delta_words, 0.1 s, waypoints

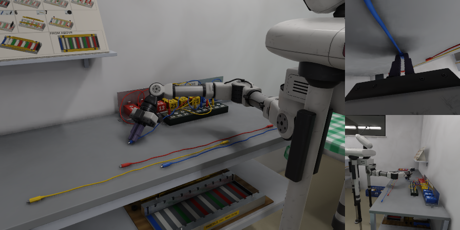R -161 490 1007, -42 71 -57, 81 1 -59, 11. Base. Camera 511, 0 36 93, 100 0 0

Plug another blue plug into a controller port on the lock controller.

R up 30 tipaway 5 ccw 2 close 11 B499500500
